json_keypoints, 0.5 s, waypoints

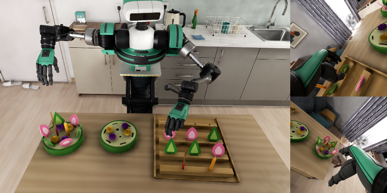R 392 -438 1093, 0 0 -100, 100 0 0, 96, tips 15 -12 123, 21 106 124, 4 106 125, -13 107 122, -28 104 102. L 623 141 956, 28 -7 -96, -80 53 -27, 37, tips 15 -21 124, 24 -73 125, 6 -73 126, -10 -40 66, -21 -39 59. Base. Camera 1265 -19 1630, -80 4 -60, 2 100 3
{"right": {"points": [392.3, -438.4, 1212.7, 334.1, -438.3, 1092.8, 450.1, -438.2, 1092.6], "thumb": [14.9, -12.0, 123.1], "index": [21.1, 105.6, 124.2], "middle": [3.9, 106.3, 125.3], "ring": [-12.5, 106.7, 121.6], "little": [-28.1, 104.4, 102.2]}, "left": {"points": [590.4, 148.8, 1071.2, 600.4, 155.8, 948.4, 646.5, 125.2, 963.8], "thumb": [15.2, -20.7, 124.3], "index": [24.1, -73.0, 125.5], "middle": [6.1, -73.3, 125.5], "ring": [-9.7, -40.2, 65.8], "little": [-21.4, -39.4, 59.3]}, "base": [0.0, 0.0, 0.000]}

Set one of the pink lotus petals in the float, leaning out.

{"right": {"points": [392.4, -438.4, 1212.5, 334.1, -438.4, 1092.7, 450.1, -438.3, 1092.4]}, "left": {"points": [595.1, 339.0, 1056.2, 623.1, 337.3, 936.1, 673.8, 330.6, 961.6], "thumb": [15.2, -20.5, 124.3], "middle": [6.0, -72.4, 125.4], "ring": [-9.8, -40.1, 65.6], "little": [-21.2, -39.0, 59.1]}}
